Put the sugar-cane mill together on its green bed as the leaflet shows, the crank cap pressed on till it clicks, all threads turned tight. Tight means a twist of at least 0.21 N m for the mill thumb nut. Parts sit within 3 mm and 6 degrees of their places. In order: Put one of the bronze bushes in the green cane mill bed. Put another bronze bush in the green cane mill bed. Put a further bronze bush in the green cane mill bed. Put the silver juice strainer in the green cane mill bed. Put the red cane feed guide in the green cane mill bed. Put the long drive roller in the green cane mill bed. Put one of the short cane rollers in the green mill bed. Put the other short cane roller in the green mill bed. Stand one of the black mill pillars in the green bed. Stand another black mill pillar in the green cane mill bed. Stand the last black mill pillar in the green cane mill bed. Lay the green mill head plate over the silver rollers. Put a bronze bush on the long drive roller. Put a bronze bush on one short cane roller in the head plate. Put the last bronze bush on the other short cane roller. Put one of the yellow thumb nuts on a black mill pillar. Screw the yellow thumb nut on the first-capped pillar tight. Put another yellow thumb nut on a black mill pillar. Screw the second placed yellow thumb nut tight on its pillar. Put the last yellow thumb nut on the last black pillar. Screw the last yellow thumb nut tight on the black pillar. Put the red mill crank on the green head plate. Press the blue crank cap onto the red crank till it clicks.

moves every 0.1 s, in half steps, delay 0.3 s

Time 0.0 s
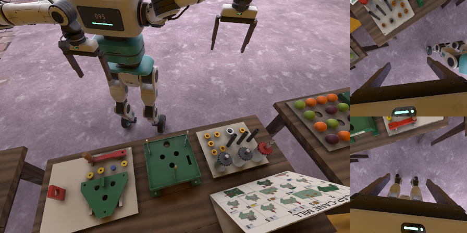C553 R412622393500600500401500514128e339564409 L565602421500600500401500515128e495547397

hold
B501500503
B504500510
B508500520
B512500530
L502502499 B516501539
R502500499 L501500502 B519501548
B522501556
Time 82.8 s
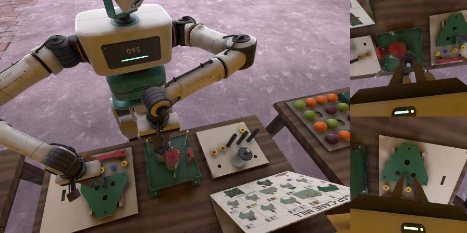C553 R424674288500600500403500475028e357590318 L491644317500600501403500475029e553567358

L500418500
L515410501
L542420501e519460527
L570452501501500497503
L590488500
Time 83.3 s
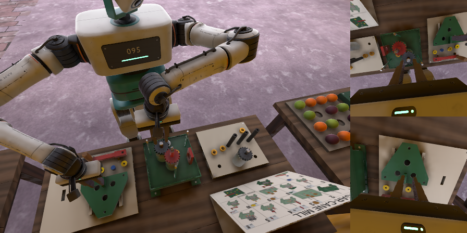C553 R424674288500600500403500475028e357590318 L492628317500600500403500475029e553560361

L601514501500500500500
L604522502
L604522502
L603522500e546516546
L603522500e539514544
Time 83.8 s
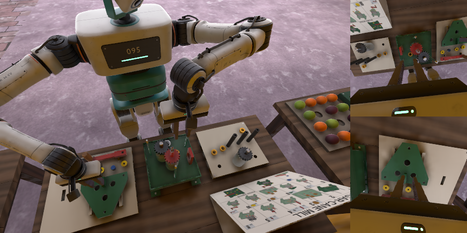C553 R424674288500600500403500475028e357590318 L518625318500600500403500475032e567560372

L603520500e537518543
L601522501e532518540
L601522501
L603522500
L603522500
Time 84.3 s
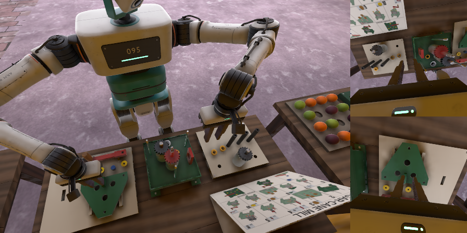C553 R424674288500600500403500475028e357590318 L544630318500600501403500475032e578565384

L603522500499498498500
L601522501e513512521
L593534501e509512516
L580552501
L554560499
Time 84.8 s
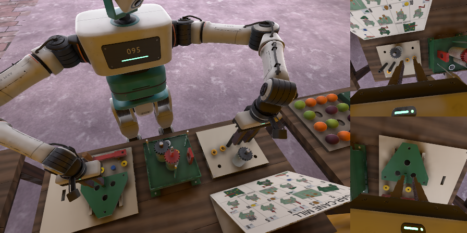C553 R424674288500600500403500475028e357589318 L572636318500600501403500474032e584571392

L527554500
L506536500
L500516500
hold
hold
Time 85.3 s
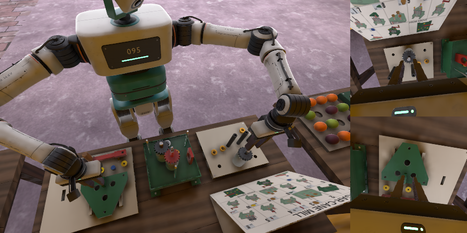C553 R424674288500600500403500475028e357590318 L584650319500600501403500474032e585576393

L499510498500506500500
L499520498498512501500
L499532496498512501500
L499540498500510500500
L499540498
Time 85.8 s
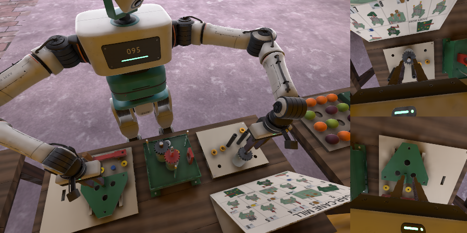C553 R424674288500600500403500475028e357590318 L584653318500600500402500479032e585577393

L500534500
L500520500
hold
hold
L500498500500500500468
